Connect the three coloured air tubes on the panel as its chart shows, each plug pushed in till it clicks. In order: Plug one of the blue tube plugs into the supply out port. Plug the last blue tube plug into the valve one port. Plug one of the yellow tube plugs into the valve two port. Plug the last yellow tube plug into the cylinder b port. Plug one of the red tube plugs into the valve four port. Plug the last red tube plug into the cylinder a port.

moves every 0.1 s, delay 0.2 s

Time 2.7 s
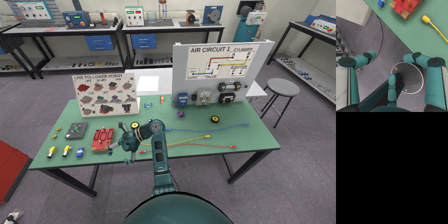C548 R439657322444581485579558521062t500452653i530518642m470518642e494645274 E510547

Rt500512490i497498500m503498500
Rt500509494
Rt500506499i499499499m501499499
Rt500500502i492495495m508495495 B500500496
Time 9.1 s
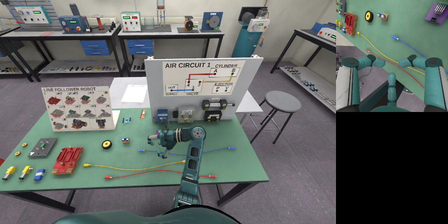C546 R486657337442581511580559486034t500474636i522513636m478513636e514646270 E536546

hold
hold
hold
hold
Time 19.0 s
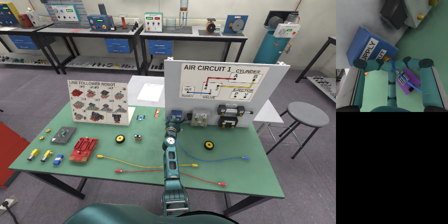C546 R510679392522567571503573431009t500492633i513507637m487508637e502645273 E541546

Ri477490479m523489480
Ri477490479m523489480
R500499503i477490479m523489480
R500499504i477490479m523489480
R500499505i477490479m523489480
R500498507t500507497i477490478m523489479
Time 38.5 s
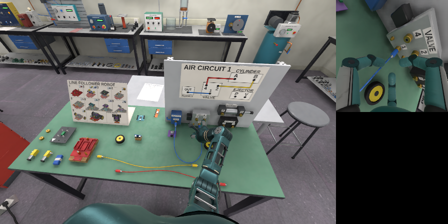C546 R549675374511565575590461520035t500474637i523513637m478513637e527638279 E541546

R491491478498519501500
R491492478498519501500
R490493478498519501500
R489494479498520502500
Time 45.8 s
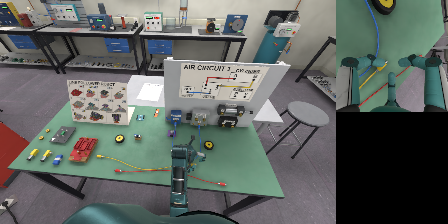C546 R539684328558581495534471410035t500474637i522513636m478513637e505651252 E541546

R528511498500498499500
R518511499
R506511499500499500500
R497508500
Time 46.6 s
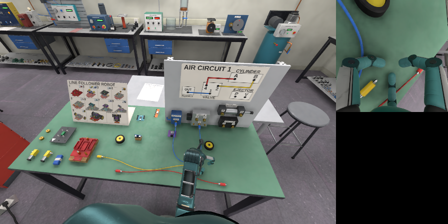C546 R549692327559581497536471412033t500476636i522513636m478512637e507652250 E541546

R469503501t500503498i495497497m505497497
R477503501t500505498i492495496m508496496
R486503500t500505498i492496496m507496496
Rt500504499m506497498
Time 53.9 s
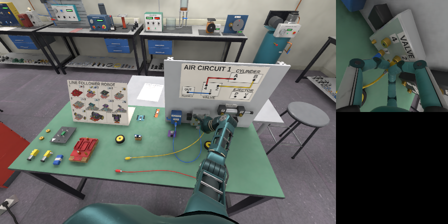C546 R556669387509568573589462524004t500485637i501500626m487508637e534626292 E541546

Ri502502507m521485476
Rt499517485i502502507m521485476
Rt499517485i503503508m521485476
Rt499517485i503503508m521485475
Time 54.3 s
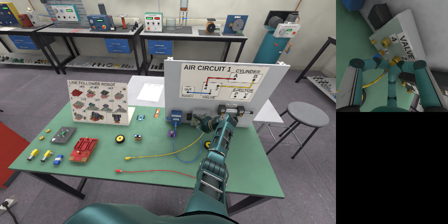C546 R556669388509568573589462524004t500485637i500500626m487508637e534626292 E541546

R501495506t499517485i503503508m522485475
R501495507t499517485i503503508m522484475
R501495508i502502508m522484474
R500497508t499517484i501502507m521484474
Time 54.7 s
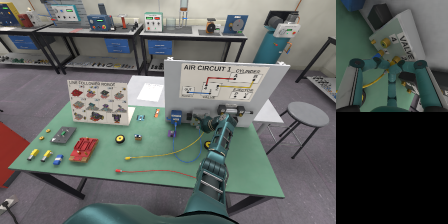C546 R556669388509568573589462524005t500485637i502501628m487508637e535625293 E541546

R500497508t499517484i501501506m521484474
R500497508t499517484i501502506m522484473
Rt499517484i502502507m522484474
Rt499518484i502502507m521484474
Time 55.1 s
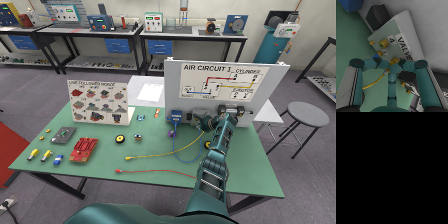C546 R556669389509568573589462524006t500485637i503502629m487508637e535624294 E541546

Rt499518484i503503508m521484474
Rt499518483i503503508m521484474
Rt499514489i502502506m517487482
R500498504t500505496i500500501m507495494
R500500501t500499500i499500499m499500500
R500500500t500498500i500500499
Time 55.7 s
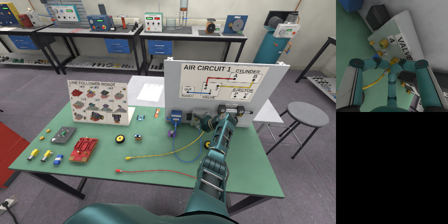C546 R556669389509568573589462524006t500485637i504502630m487508637e535624294 E541546

Rt500498500i501501499m498501500
R500501498t500497500i503501500m498501500
R499501496t500495500i508504502m495503500
Rt500491500i514508505m491505500
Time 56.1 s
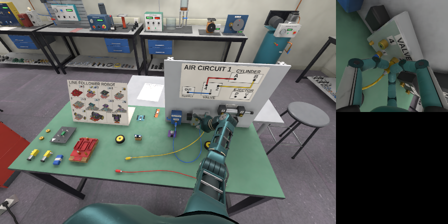C546 R556669388509567574589461524009t500483637i504502629m485508637e535625292 E541546

Ri514508505m493504499
Rt500496499i511506504m496502499
Ri506504503m499500500
hold
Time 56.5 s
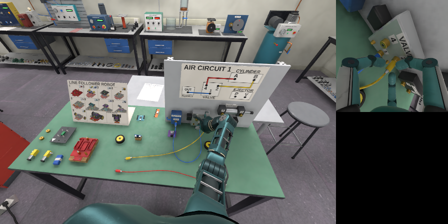C546 R556669387509567574589461524031t500474637i517510634m478513636e534626291 E541546

R499500497i504503502
R496501492i505503502
R492504486
R488504481i501500500
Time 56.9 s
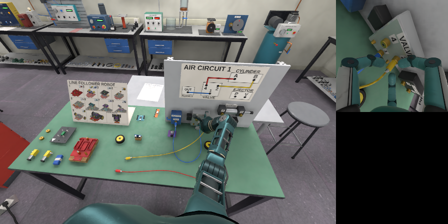C546 R556669386509567574589461524034t500474636i521512636m478513637e534627291 E541546

R487500472501500500500
R486495465502500500500i499499500
R480493462500500503500
R472493462497501506500
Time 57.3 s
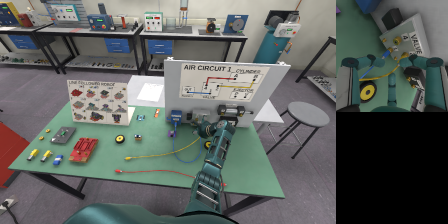C546 R551669377510566574589461523036t500474636i523513636m478513637e530634283 E541546

R464494466494501509500
R458496470492500511500
R454497475490500512500
R452498479489499513500
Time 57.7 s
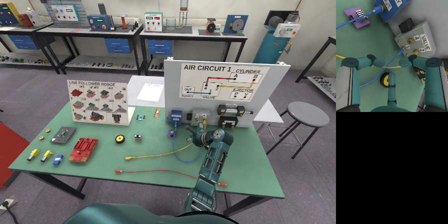C546 R538666362504570571592470524035t500474636i522513637m478513637e523643272 E541546

R451499483489499513500
R451499485488499513500
R451500487487499513500
R452500489487498514500
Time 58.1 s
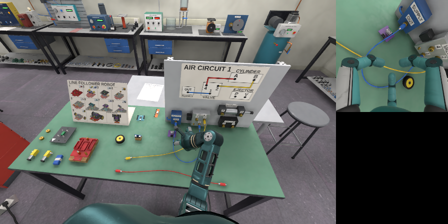C546 R518666353491580560596491527035t500474636i522513637m478513637e518646268 E541546

R453501491487497513500
R454500493486497512500
R455501493486497512500
R454503493485497512500
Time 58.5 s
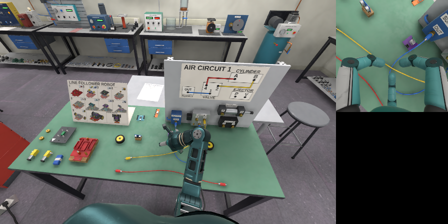C546 R498666349474586544595514529035t500474636i522513637m478513637e514646270 E541546

R455504493485498511500
R455504493485498511500
R456506492485498511500
R456507492485498510500
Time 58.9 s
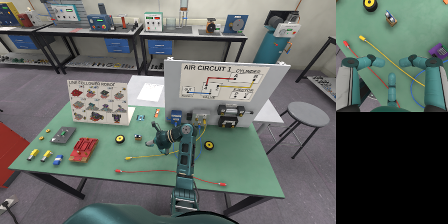C546 R478668345459588523590535527035t500474636i522513637m478513637e510644274 E541546

R456510493485498509500
R457513494485498508500
R462517494487499507500
R469518495490500505500
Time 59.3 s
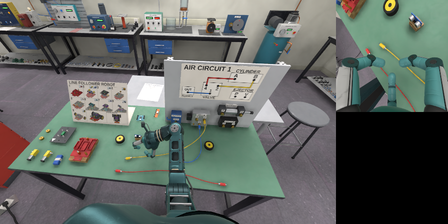C546 R459671342447584503583552520035t500474636i522513637m478513637e505643278 E541546

R478518496494500502500
R487515498497500500500
R494509499
hold
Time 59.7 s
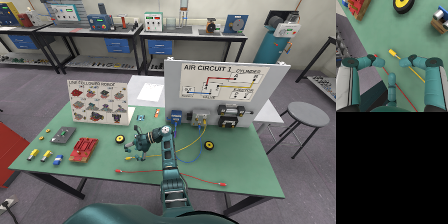C546 R447678339442581491580558513035t500474636i522513637m478513637e501641281 E541546

hold
R501500499
R499502499
R492509499
R483517498500499500500
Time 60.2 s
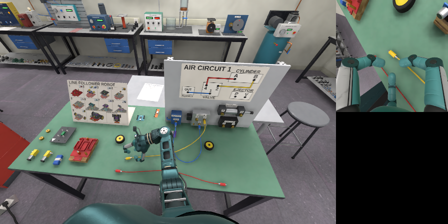C546 R446680339442581491580558513035t500474636i522513637m478513637e500641281 E541546

R479521497
R479521498500499500500t500502500i499499500m501499500
R486517499t500502499i497498498m503498498
R493512499t500502500i498499500m502499500
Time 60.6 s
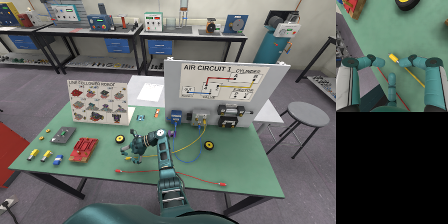C546 R441686339442581490580558514035t500474636i522513637m478513637e498640282 E541546

R498508499t500504500i496498500m504498500
R500505500
R500504500t500503500i496498500m504498500
R500503500t500503500i496498500m504498500
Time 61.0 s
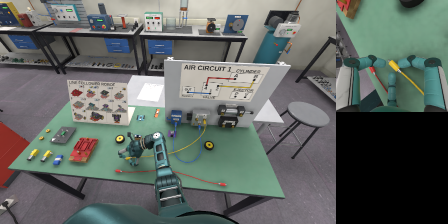C546 R437691338442581490580559514029t500477636i520511636m480511636e496639283 E541546

R500502500t500503500i496498500m504498500
R500503500t500504500i496498500m504498500
Rt500504500i496498500m504498500
Rt500504500i496498500m504498500
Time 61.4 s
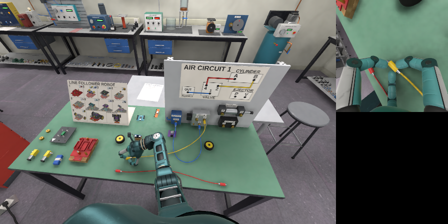C546 R437692338442581490580559514020t500481636i515509636m485509636e495638284 E541546

Rt500504500i501500500m499500500
Rt500504500
Rt500504500
Rt500499500i498499499m502499499
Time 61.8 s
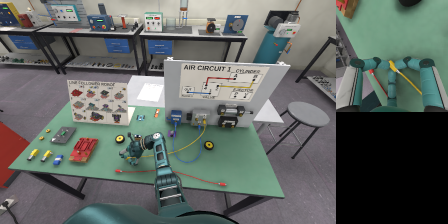C546 R437693339442581490580558514013t500487636i514508637m486508637e495638284 E541546

Rt500502498i495497497m505497497
hold
Ri494497497m505497497
Ri494496496m506496496
R501501499t500502499i493496496m507496496
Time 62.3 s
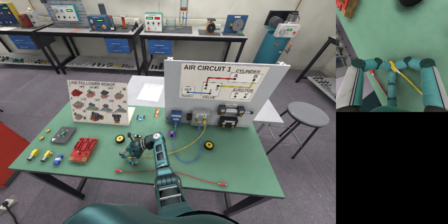C546 R437693339442581490580558514012t500489635i514508636m486508636e495638284 E541546

R504497500500500501500i492496495
R508490501t500502499m508495495
R515481502501500502500i491495494m509495494
R523474503503501502500t500502499
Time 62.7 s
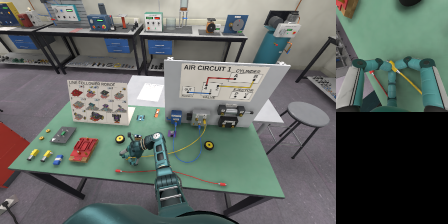C546 R437692338442581490580559514011t500491634i514508636m486508636e496639284 E541546

R533470503504505503500i490494493m510494493
R540469504504509503500t500502499i489494492m511494492
R545472503504513503500
R546475503504516503500
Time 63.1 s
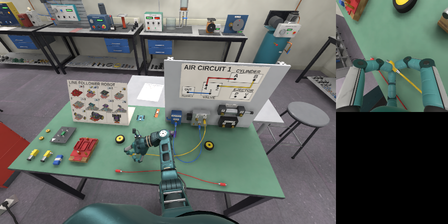C546 R446682340440580495579560514010t500492633i514508637m486508637e501642279 E541546

R547479502504518503500
R547481503504519502500i489494492
R548483503503519502500t500500501
R549485503503518502500
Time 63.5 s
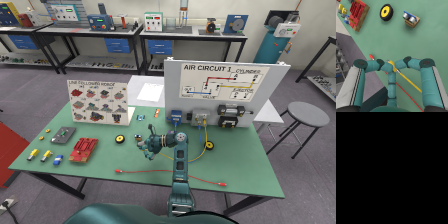C546 R465671341437577513577563500009t500493632i514508636m486508637e508647268 E541546

R550486503503518502500m512494492
R550487503502519502500i488494492m512494492
R551489502502519502500
R551490502502519502500i488494491m512494491
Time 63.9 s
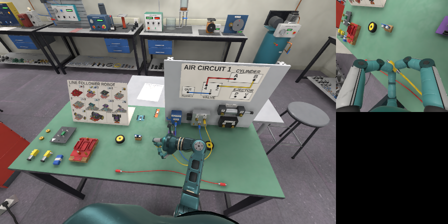C546 R486665343441574533573566483009t500493633i514508637m486508637e512649260 E541546

R552491503502519502500i488494491m512494491
R553491503502518502500i488494491m512494491
R553492503502518502500i488494491m512494491
R553492503502518501500i488494491m512494491
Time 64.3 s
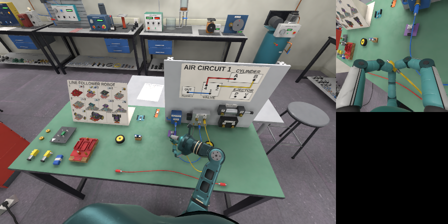C546 R507660344450571550564569466009t500493633i514508637m486508637e515650255 E541546

R553493504501518502500t500499500i488494491m512494491
R553493504501518502500i488494491m512494491
R552494504501518502500i488494491m512494491
R553494505502518502500t500501499i489494492m511494492
